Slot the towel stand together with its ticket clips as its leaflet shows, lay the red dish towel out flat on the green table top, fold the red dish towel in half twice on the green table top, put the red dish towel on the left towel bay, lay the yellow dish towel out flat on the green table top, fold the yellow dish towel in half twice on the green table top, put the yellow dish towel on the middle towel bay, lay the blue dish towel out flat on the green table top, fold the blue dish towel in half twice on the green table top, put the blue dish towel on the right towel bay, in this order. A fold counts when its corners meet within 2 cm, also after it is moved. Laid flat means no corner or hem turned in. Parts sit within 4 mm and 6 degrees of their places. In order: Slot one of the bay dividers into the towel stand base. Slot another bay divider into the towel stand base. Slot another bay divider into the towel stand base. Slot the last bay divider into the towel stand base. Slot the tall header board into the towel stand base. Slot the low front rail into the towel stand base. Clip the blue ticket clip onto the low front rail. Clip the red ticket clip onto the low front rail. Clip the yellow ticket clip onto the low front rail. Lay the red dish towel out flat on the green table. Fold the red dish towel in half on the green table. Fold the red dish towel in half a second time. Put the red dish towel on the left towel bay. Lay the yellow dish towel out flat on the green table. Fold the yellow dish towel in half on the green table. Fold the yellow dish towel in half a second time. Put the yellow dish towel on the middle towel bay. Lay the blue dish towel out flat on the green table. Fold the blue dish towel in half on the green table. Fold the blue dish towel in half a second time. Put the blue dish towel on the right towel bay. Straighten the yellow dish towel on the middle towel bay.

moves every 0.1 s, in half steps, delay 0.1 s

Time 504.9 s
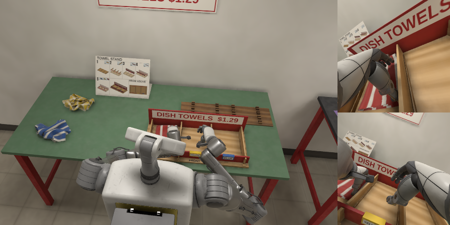C544 R553800502474587541511460591050t513518634i525584636m506584635r489584632e606804391 L519832526509598517515516402104t509510633i525388635m507387635r488387632e435796459

hold
L498498499
hold
Lt500501500
L498500499
L498502499
hold
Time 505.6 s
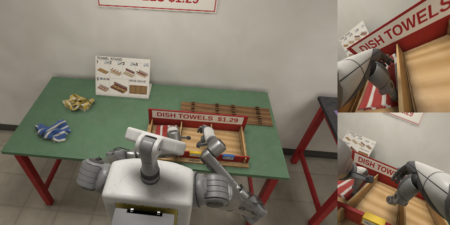C544 R553800502474587541511460591050t513518634i525584636m506584635r489584632e606804391 L518832526509598517515516402104t509510633i525388635m507387635r488387632e435796458

Lt500500499
L498502499
hold
L498502499t500498500
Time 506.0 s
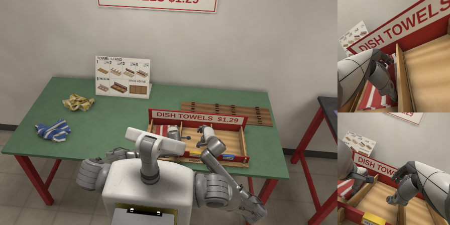C544 R553800502474587541511460591050t513518634i525584636m506584635r489584632e606804391 L518833526509598517515515402104t509511632i525388635m507387635r488387632e435796458

Lt500496501
Lt501495502
L498502499
hold
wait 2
